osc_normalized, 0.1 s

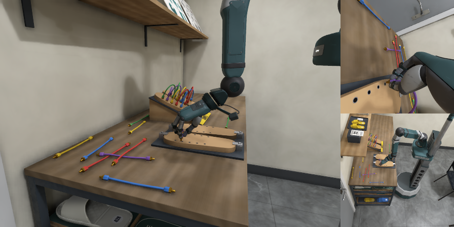R 519 204 60, 41 -17 -90, 64 76 15, 3, tips 16 37 124, 24 54 125, 6 56 125. Base. Camera 219 822 307, 48 -84 -25, -87 -50 1

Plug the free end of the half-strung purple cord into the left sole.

[-0.001, 0.003, -0.017, 0.000, 0.000, 0.000, 1.00, 0.000, 0.000, 0.000, 0.000, 0.000, 0.000, 0.000, 0.000, 0.000, 0.000, 0.000, 0.000]
